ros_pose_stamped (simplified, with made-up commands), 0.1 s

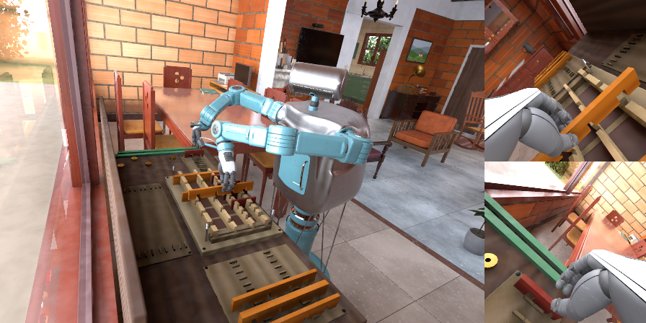R 436 -472 58, 0 0 -100, -1 -100 0, 16, tips 15 31 125, 24 62 125, 7 62 125. L 499 35 82, 0 1 -100, -1 -100 -1, 5, tips 16 -37 124, 23 -57 125, 7 -57 125. Base. Camera 907 827 586, -47 -79 -40, -88 46 13
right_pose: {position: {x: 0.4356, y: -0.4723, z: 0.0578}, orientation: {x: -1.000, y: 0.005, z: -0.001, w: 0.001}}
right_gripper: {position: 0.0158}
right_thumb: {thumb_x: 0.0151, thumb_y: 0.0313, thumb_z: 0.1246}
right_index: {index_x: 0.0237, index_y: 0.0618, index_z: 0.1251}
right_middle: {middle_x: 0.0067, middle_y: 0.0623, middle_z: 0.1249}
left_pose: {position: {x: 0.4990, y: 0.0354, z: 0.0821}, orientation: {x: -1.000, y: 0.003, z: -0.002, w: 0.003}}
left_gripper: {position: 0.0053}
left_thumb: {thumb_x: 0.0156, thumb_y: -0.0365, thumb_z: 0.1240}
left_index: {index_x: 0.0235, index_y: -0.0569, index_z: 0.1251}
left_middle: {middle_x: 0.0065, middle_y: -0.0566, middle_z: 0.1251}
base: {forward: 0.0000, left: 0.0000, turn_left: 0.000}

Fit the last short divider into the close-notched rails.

right_pose: {position: {x: 0.4365, y: -0.4719, z: 0.0508}, orientation: {x: -1.000, y: 0.003, z: -0.001, w: 0.001}}
right_thumb: {thumb_x: 0.0143, thumb_y: 0.0304, thumb_z: 0.1246}
right_index: {index_x: 0.0237, index_y: 0.0610, index_z: 0.1251}
right_middle: {middle_x: 0.0067, middle_y: 0.0624, middle_z: 0.1249}
left_pose: {position: {x: 0.5002, y: 0.0351, z: 0.0771}, orientation: {x: -1.000, y: 0.007, z: 0.000, w: 0.006}}
left_gripper: {position: 0.0000}
left_thumb: {thumb_x: 0.0171, thumb_y: -0.0486, thumb_z: 0.1200}
left_index: {index_x: 0.0221, index_y: -0.0500, index_z: 0.1223}
left_middle: {middle_x: 0.0058, middle_y: -0.0508, middle_z: 0.1221}
base: {forward: -0.0002, left: 0.0000, turn_left: 0.000}
